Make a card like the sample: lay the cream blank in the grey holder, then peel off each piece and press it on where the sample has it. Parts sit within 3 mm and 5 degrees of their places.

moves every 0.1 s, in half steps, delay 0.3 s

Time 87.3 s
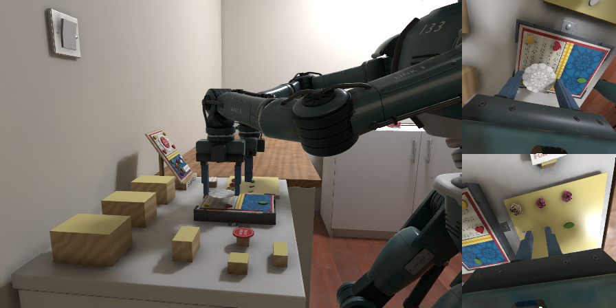C511 R517562472499600500513500599025e569494526 L497558430501600500599499487065e538509368

hold
hold
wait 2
R498516500 L500514500
R498530500498498500500 L500526498500498500500
R500528500 L502524498
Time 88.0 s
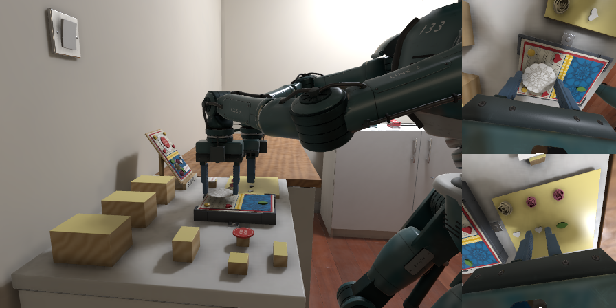C511 R519563475500600500513500599025e571494527 L497560434500600500599500487065e539508372

R500514500 L500512500
hold
L500502500500500500510
L500500500500500500505
L500500500
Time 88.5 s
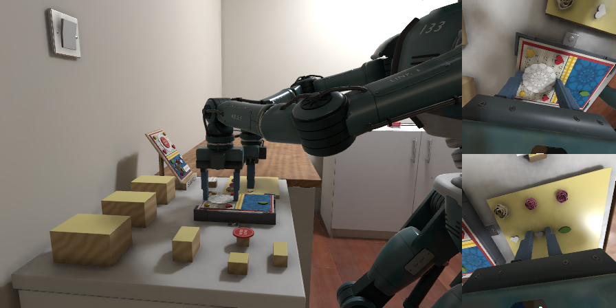C511 R519568475500600499512501599025e571496527 L497564433500600500599500488065e539510372

hold
R500504500500500498486
L500496500
L500492500e495490495
hold
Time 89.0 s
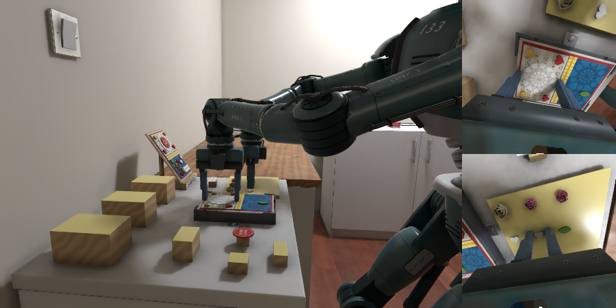C511 R519568475500600499512501599025e571496527 L497564433500600500599500488070e539510372

hold
L500500500
L500500500500500500476
hold
hold
hold
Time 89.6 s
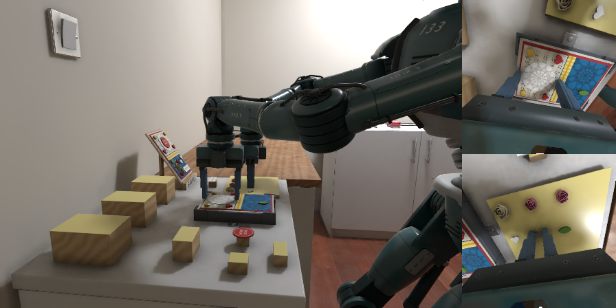C511 R519568475500600499512500599016e571496527 L497563433500600500599500488070e539509371

hold
hold
L498504500
L498508500
L500510500
